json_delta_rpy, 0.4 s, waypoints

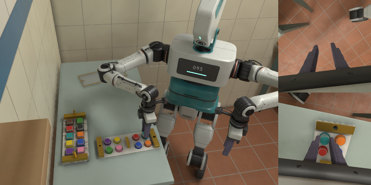R 423 -170 35, 0 -1 -100, 84 54 -1, 29. L 449 210 113, 0 0 -100, -100 3 0, 38. Base. Camera 1256 33 1014, -73 -22 -64, -32 94 5

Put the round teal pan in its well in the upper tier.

{"right": {"position": {"x": -0.1, "y": 0.1, "z": -10.7}, "rotation": {"roll": 0.0, "pitch": -0.1, "yaw": 0.0}, "grip": 0.16}, "left": {"position": {"x": 0.0, "y": 0.1, "z": 0.1}}}
